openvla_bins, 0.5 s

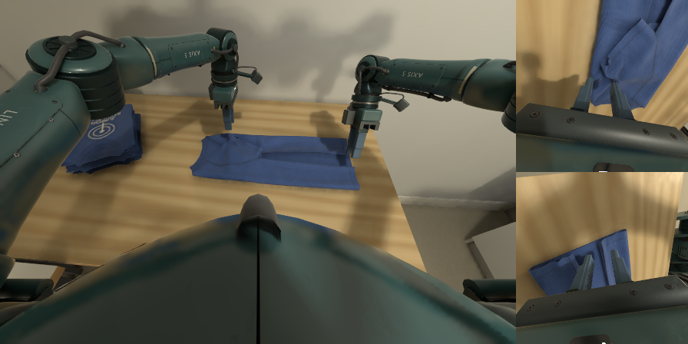R 273 -58 562, -4 92 40, -6 39 -92, 30. L -89 -154 610, -2 70 72, -8 72 -69, 30. Base. Head 0 54. Camera 481, 0 -58 -81

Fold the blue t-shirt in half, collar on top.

128 128 128 128 128 128 69 128 128 128 128 128 128 69 129 123 113 128 128
